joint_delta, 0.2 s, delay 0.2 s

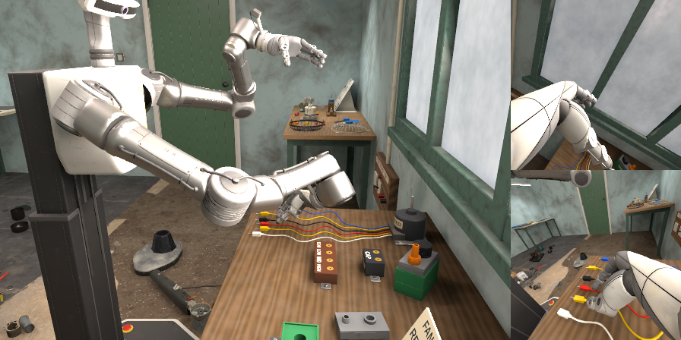R joints 56 24 -50 69 112 -87 -26, 544 -5 47, -71 2 -71, 4 100 0, 7, tips 16 34 134, 16 68 135, 7 47 81, -11 44 71. L joints 60 46 -22 134 41 -92 119, 626 104 513, 41 -77 -49, -89 -46 -3, 104, tips 9 10 133, 25 -112 135, 7 -113 135, -11 -113 131. Torso joints 730. Base. Camera 508 -1086 547, -3 95 -30, 100 3 -2

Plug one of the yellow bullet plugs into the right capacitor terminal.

R485512497537496513515501t500500500i500500500m500500500r500500501 B500500500
